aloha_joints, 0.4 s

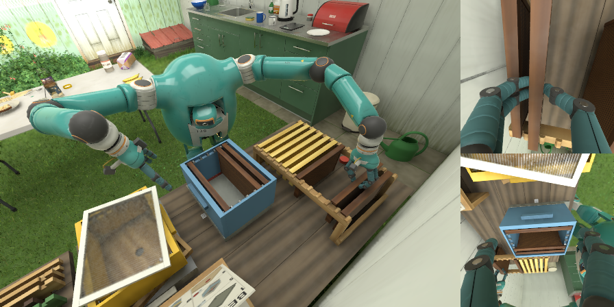R joints 108 88 -68 102 -54 89 29, 451 -249 1060, -9 36 -93, -97 -22 1, 126, tips 0 -75 146, 12 74 146, -12 74 146. L joints 106 68 -100 59 -73 65 -155, 650 419 870, 17 3 -98, -96 -23 -17, 16, tips 0 16 144, 12 -17 145, -12 -17 146. Torso joints 426. Base. Camera 933 -159 1528, -68 21 -70, 37 93 -8
[1.853, 1.181, -1.749, 1.035, -1.274, 1.132, -2.700, 0.12, 0.000, 0.016, 0.144, 0.012, -0.017, 0.145, -0.012, -0.017, 0.146, 1.884, 1.538, -1.188, 1.778, -0.941, 1.560, 0.514, 1.00, 0.000, -0.075, 0.146, 0.012, 0.074, 0.146, -0.012, 0.074, 0.146, 0.426, 0.000, 0.000, 0.000]

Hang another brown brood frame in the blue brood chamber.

[1.860, 1.185, -1.747, 1.038, -1.275, 1.139, -2.698, 0.01, 0.000, -0.013, 0.128, 0.012, 0.007, 0.135, -0.012, 0.007, 0.135, 1.883, 1.539, -1.188, 1.779, -0.941, 1.559, 0.514, 1.00, 0.000, -0.075, 0.146, 0.012, 0.074, 0.147, -0.012, 0.074, 0.146, 0.427, 0.000, 0.000, 0.000]
